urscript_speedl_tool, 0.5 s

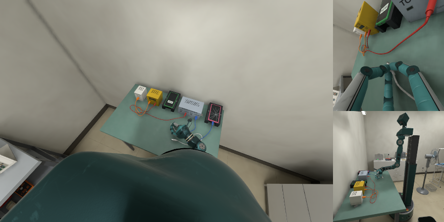R 45 746 355, -55 52 65, 37 85 -37, 0, tips 0 -3 150, 9 5 152, -9 5 151. Base. Head 30 57. Camera 783, 0 84 54, 100 0 0

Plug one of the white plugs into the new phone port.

speedl(in_tool([0.094, -0.136, 0.044, -0.28, 0.78, -0.30]), a=5)
rq_move(231)
set_thumb([0.000, 0.000, 0.000])
set_index([-0.002, -0.001, -0.002])
set_middle([0.000, 0.000, 0.000])
set_base([0.000, 0.000, 0.000])
set_head([0.00, 0.00])
